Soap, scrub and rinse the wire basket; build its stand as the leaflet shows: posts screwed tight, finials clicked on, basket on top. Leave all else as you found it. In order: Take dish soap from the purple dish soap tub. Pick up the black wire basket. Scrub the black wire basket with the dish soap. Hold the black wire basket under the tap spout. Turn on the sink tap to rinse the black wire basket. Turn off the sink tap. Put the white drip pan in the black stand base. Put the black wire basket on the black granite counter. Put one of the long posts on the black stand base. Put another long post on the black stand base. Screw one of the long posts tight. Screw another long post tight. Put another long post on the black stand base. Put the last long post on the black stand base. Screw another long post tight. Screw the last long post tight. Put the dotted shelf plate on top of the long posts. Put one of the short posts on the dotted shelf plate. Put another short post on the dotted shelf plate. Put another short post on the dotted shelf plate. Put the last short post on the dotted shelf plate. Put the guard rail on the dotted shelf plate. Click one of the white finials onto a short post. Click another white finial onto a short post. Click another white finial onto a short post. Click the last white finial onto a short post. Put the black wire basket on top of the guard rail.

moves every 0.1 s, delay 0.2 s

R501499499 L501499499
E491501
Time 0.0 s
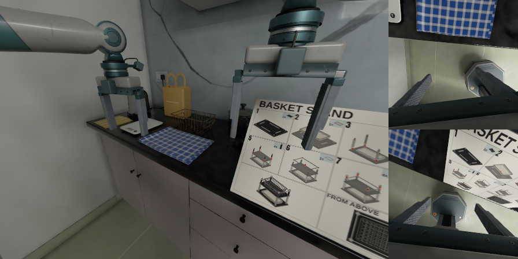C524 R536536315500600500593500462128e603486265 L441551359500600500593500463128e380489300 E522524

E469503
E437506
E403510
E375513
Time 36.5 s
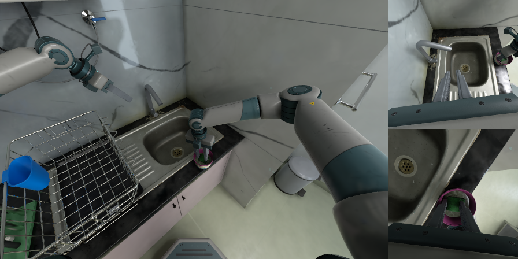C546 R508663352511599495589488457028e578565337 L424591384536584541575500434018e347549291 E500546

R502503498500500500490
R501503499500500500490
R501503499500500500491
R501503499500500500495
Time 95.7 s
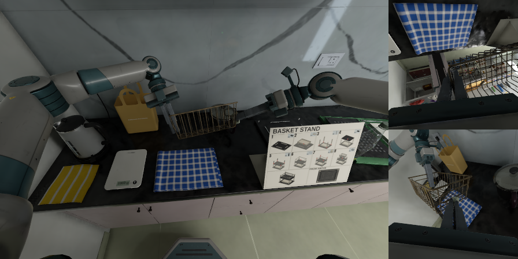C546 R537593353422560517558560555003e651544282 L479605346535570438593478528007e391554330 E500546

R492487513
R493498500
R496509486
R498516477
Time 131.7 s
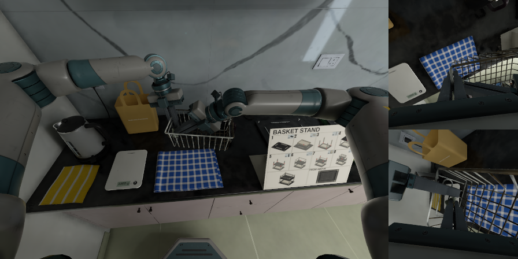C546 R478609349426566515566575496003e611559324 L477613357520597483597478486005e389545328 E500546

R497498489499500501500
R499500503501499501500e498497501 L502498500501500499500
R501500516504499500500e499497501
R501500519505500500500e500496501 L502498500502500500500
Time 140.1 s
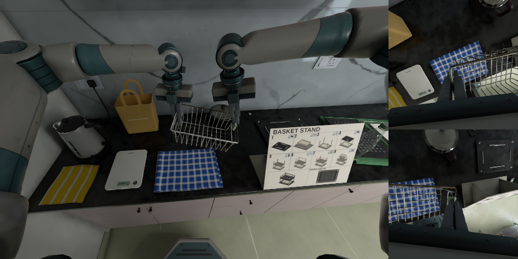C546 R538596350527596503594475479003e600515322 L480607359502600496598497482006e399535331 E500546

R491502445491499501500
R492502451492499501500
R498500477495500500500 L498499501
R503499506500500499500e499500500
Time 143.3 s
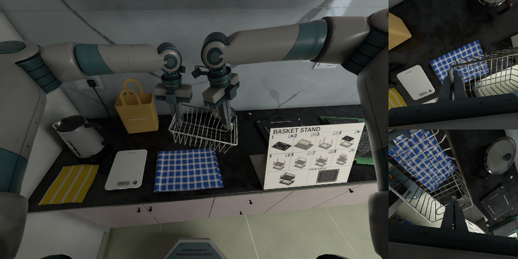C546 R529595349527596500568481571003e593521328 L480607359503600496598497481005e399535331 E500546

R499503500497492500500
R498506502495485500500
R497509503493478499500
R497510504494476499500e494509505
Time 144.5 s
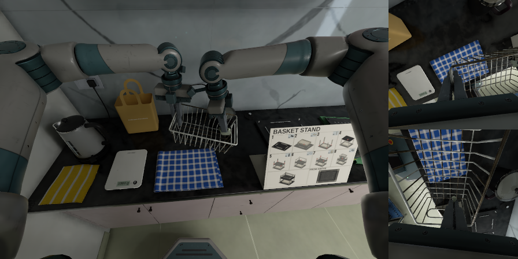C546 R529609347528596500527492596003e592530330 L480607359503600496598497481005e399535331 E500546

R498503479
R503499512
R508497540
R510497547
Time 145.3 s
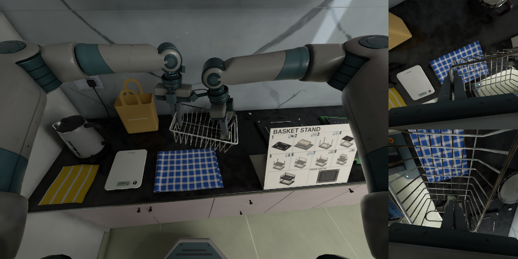C546 R530611348528596500527493596003e593532330 L480607359502600496598497482005e399534331 E500546

R496500478 L500498498
R503499513
R509497542
R510497547
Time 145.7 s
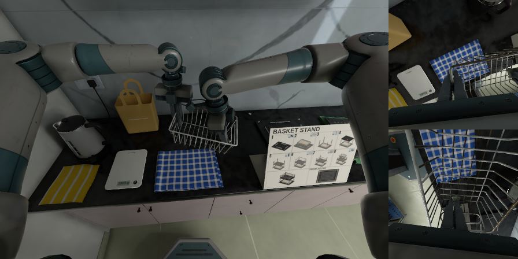C546 R529611340528596501526492596003e593531331 L480607360502600496598497481005e399535332 E500546

R505499519
R498500484
R492501456e496498501
R491501450e495495501
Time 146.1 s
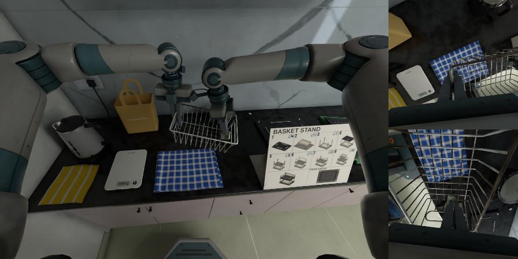C546 R530611348528596499527493596003e593532330 L480607359502600496598497482005e399535331 E500546

R496500478e497499501
R503499513e502502500
R509497542
R510497548
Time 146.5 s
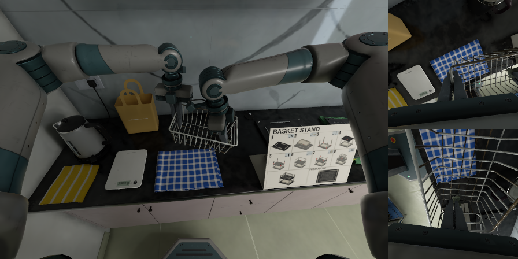C546 R529611340528596501526492596003e593531331 L480607360502600496598497481005e399535332 E500546

R505499520
R498500484
R492501456
R491501450
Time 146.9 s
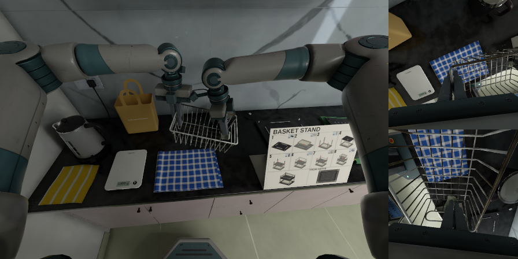C546 R530611348528596499527493596003e593532330 L480607359502600496598497482005e399535331 E500546

R496500478
R503499513e500501500
R508498541e501502500
R510497550e501502500
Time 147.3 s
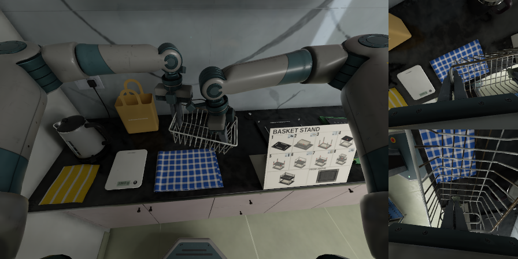C546 R529611340528596501526492596003e593532331 L480607360502600496598497481005e399535332 E500546

R508497538
hold
R502498506
hold
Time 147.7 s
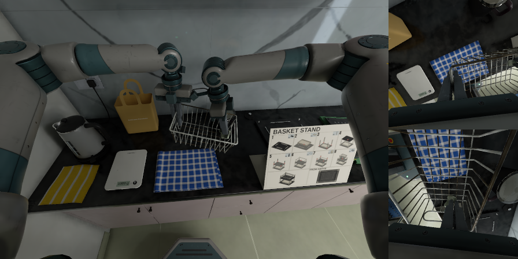C546 R531611352528596499527493596003e593532330 L480607359503600496598497481005e399535331 E500546

hold
hold
hold
R499494498501506500500
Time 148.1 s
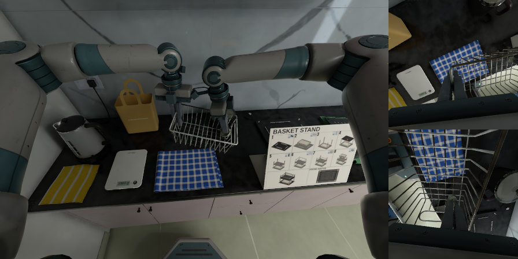C546 R531611353528596500527492596003e593532331 L480607359503600496598497481005e399535331 E500546

R497488497503512501500
R494482496505518502500 L500499498
R493479496506521503500 L500500498500501498500
R492479497507523504500 L499501499
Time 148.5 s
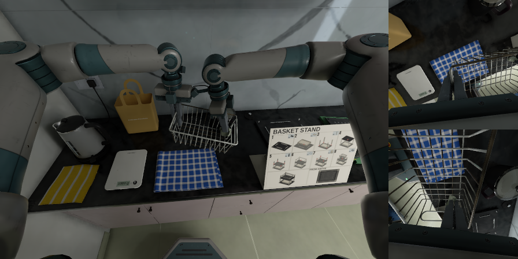C546 R530608353527596500537490592003e593530330 L480607359503600496598497481005e399535331 E500546

R493479497507523504500 L499502499501500497500
R494481497507523504500 L499502499501500497500
R495483498507523504500e503488496 L499503499501500496500
R495484498507524505500 L498503499501500495500
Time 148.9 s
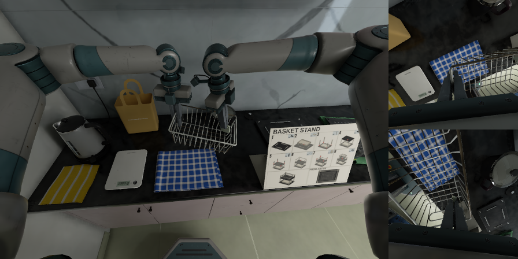C546 R528602352523597501560485579003e594527329 L479608359505600497598495481005e397536331 E500546

R495485498507523505500 L498504499501500495500
R494485498507523505500 L498505499501500495500
R494484498507523505500 L498505499501500495500
R494485499507523505500 L498504499501500495500
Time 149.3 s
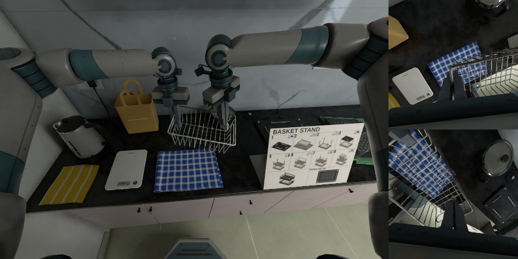C546 R527597352518598503579483559003e596523327 L479610360509600498598491480005e394538330 E500546

R495485500506523506500 L499503499501500496500
R496487502503523508500 L499503499501500496500
R497489504501522510500 L499502499501500497500
R498492506498521512500e516504494 L500501499
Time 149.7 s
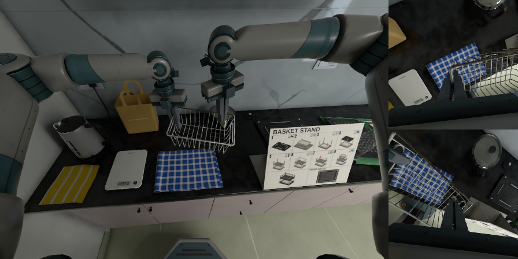C546 R525592352513599506593486535003e598520326 L478612360514599500597487480005e390540328 E500546

R498493507497521513500 L501500499500500498500
R499493508496520514500
R499493508495520515500
R499493509495520515500 L500499499500500499500
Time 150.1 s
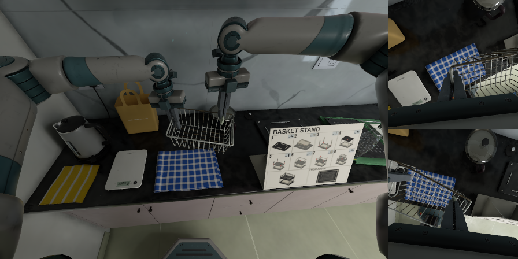C546 R524590355500600502599500511003e603522323 L478612360515599500597485480005e389541328 E500546

R498493510495519515500
R495497511494517516500
R489502513494514518500
R478507515494510521500
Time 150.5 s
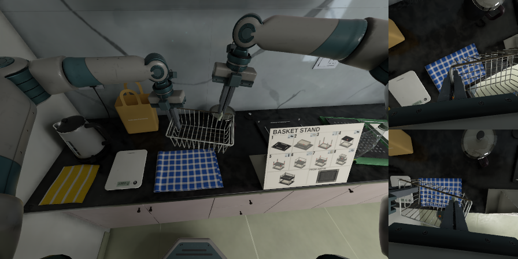C546 R523588358483598497598517489003e610526321 L478612360516599500597485480005e389542328 E500546

R466510517495507522500
R451506516498504524500e494532510 L500498498
R439502514502503524500e490529511 Le501498500
R435498511504503524500
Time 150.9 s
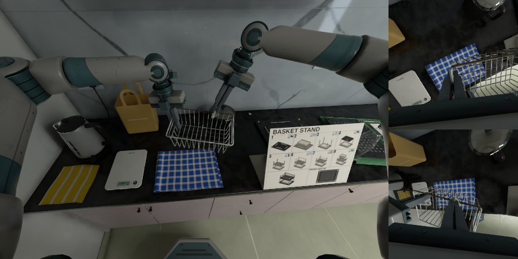C546 R514591364460591494590538478003e612536322 L478613360515599500597485481005e389542328 E500546

R443496508504503521500
R474497502502502510500
R509500496500500498500
R539502491499498488500
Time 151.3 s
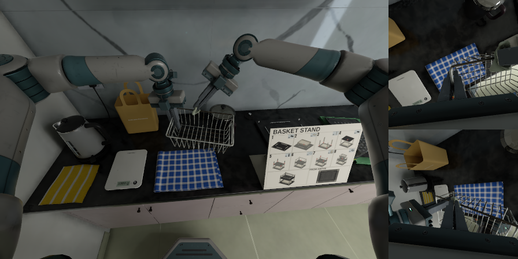C546 R496590367440580498578558477003e609543325 L478612360515599500597485480005e389540328 E500546

R555503488497497482500e511481491
R558502488497497481500e508478492
R550501490497498483500
R519500495498499492500
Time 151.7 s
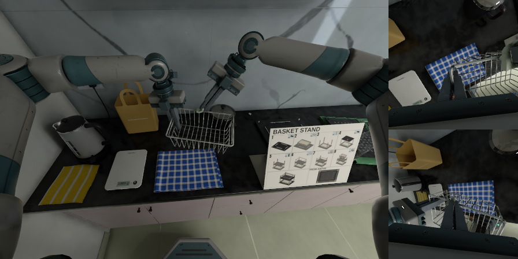C546 R510591365453588495586545478003e613539322 L478612360515599500597485480005e389540328 E500546

R487499501500500503500
R458498506502501512500
R444497509504503517500e485519512
R442496508504503519500e486520511
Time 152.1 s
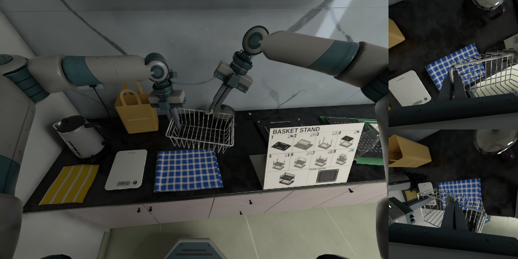C546 R509591365453588495586545478003e613538322 L478612360515599500597485480005e389540328 E500546

R448494506503503518500 L500498498501500499500
R465491499500502513500
R483488492496501508500 L500497498
R497485486493500505500
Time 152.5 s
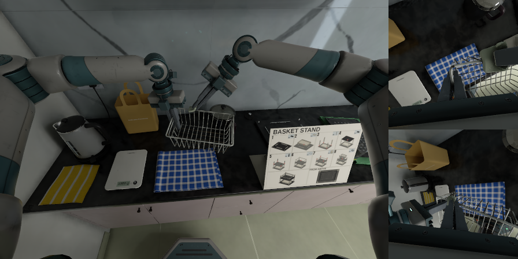C546 R495590367439579498577559477003e609543325 L478612360516599501597485480005e389540327 E500546

R503486483491500503500 L500497498501499499500
R503489487
hold
R500497496499499500500
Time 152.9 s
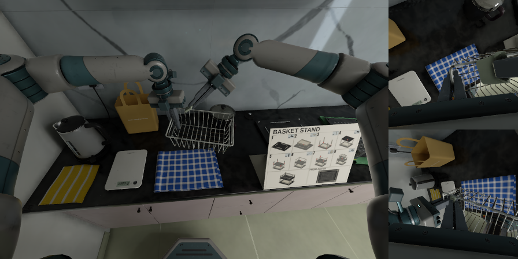C546 R494586363435576492574560472003e610544325 L478612360516599502597485481005e388540327 E500546

hold
hold
hold
R495509482495500502500 L500496498501499499500
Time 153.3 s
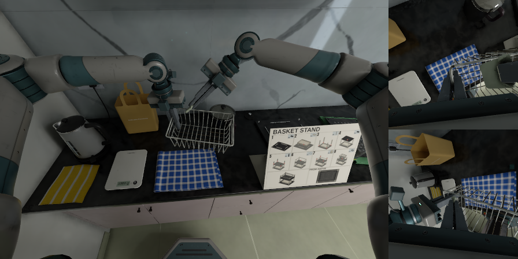C546 R494585363435576491575560472003e610544325 L478612360516599502597485481005e388540327 E500546

R490519465490499505500 L500494498504499498500
R486531449486499507500 L500492498506498498500
R484535444485498508500e506536497 L499491497507498498500
R481535449489498506500 L500492497506497498500
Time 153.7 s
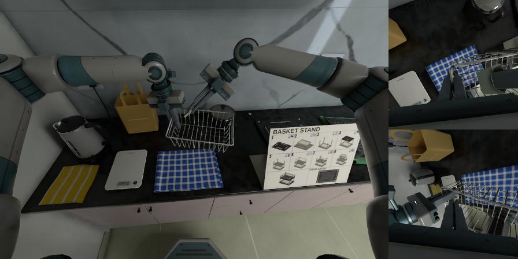C546 R491590354432572484572561467003e612549324 L478611360517598506597485481005e387539326 E500546

R480533457 L500494497
R485527468498497498500 L499496499502499499500
R495522476500496492500 L499497499
R511515483500493486500 L499498499501500499500
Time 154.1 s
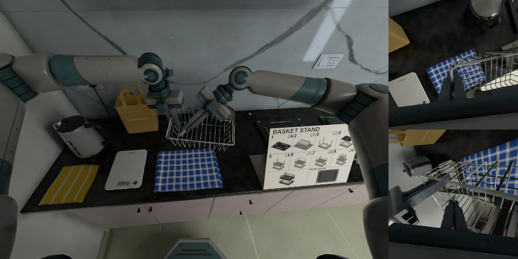C546 R485602340430567476570561463003e612558324 L477609359518598512597485483005e385538325 E500546

R526510488500491481500 L500498498
R537506491499490479500
R544504492498489477500
R556506489497489476500e496474501
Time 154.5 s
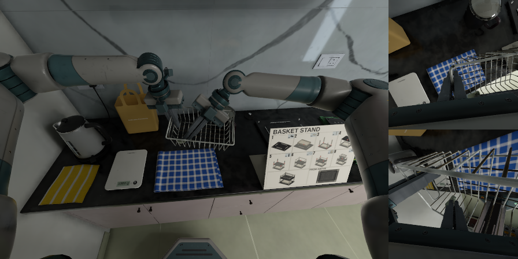C546 R491606336444578471582548469002e609552326 L478609359518597513597484484006e385538325 E500546

R564504488497489477500e502474497
R568503488497490479500
R563502489498492482500
R529499493498496491500
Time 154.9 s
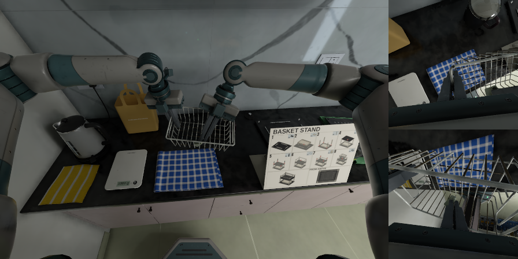C546 R509607333468588464594525478003e610544325 L478609359518598513597484483005e385538325 E500546

R490497498500500501500
R455496503501504510500
R437495507502507516500e483514511
R437495507502509520500 L500499500500498499500
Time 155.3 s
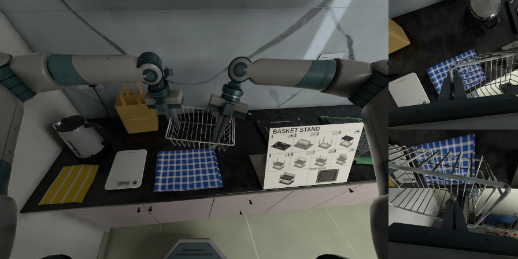C546 R512607332472589463595521479003e609543325 L477608359517598513597485481005e384538325 E500546

R445495506502510522500
R453496505503511523500
R458495505503511523500
R461495505503510522500
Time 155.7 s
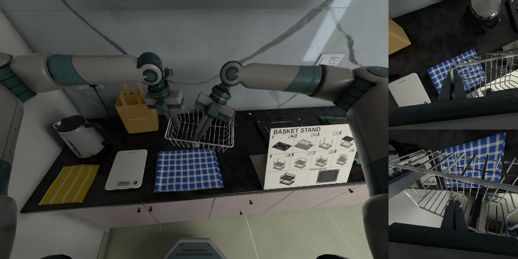C546 R494606335451581468586541471003e607549327 L477609359517598513597485481006e385538325 E500546

R467495504502508519500
R486498501501504509500
R506500498499499497500e501495500
R524503495498494487500
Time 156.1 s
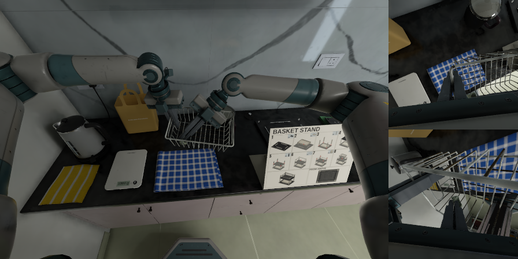C546 R483605337433570476573558465003e609557326 L477609359517598513597485482005e385538325 E500546

R535504493498491481500
R540504492498490479500
R545503492498490478500
R557505489497490477500 L496498500
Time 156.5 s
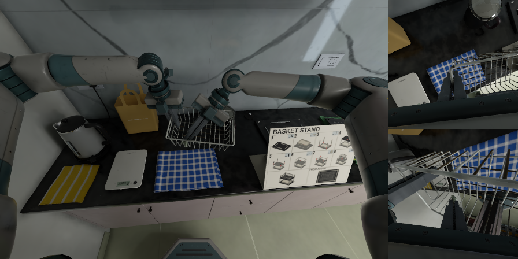C546 R491606336446579471583546469002e608551326 L478609359518597514598484485006e385538325 E500546

R563503488497490478500e504477496
R566503488497491480500
R559502489498492484500
R527501493498496492500
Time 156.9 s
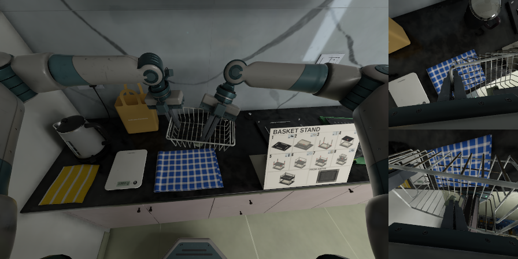C546 R510607333468588464594525477003e610543325 L478609359518598513597485483005e385538325 E500546

R491498498500500501500
R476498501
R480498501501501504500
hold
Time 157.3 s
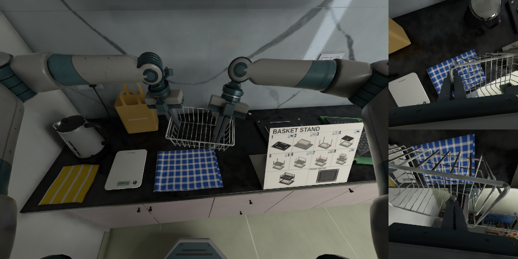C546 R514607332474589462596519479002e609543325 L477609359517598513597485482005e384538325 E500546

hold
hold
hold
hold
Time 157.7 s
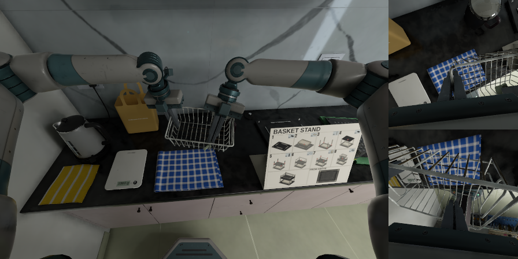C546 R512607332472589463595521479003e609543325 L477608359517598513597485482005e385538325 E500546

hold
hold
R477497501500503506500
R456495504501506513500e489510507
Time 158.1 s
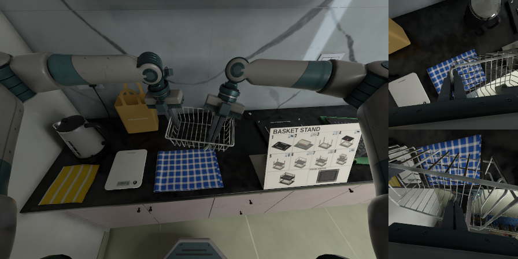C546 R512607332472589463595522479003e609543325 L477609359518598513597485482005e385538325 E500546

R444495506502509518500
R446496507503510521500
R453497506503510522500
R458496505503510523500
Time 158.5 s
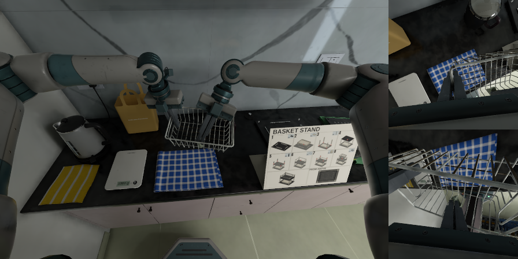C546 R497606334456584467589536473002e607547327 L477609359517598513597485482005e385538325 E500546

R462496504502510522500
R468496503502509519500
R486498501501504508500
R506500498500499497500
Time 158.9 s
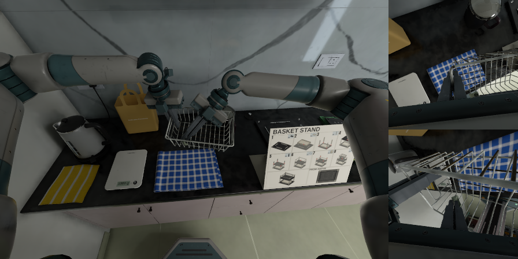C546 R484605336435571475575557465003e609556326 L477609359517598513597485482005e384538325 E500546

R523503495499494488500e496483503
R533504494498492483500
R538505492497490479500
R543506490497490478500
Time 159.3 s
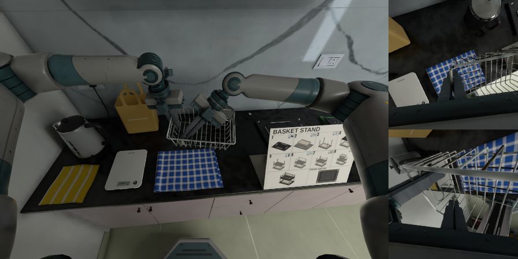C546 R487605336439575473579552467002e609553326 L478609359518597514598484485006e385538325 E500546

R542503492498491480500
R539502493498492483500
R517500496499496492500
R491499498500500502500
